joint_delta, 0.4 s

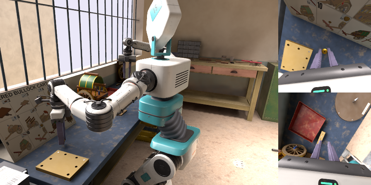R joints 110 43 -90 99 -73 101 -62, 450 -200 988, 0 0 -100, -87 -49 0, 26. L joints 122 106 -117 117 -96 97 58, 293 495 832, 0 0 -100, 70 -71 0, 24. Torso joints 275. Base. Camera -435 970 1334, 52 -80 -31, -83 -56 4

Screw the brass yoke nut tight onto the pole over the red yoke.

L491424539620571516687476 B500500500
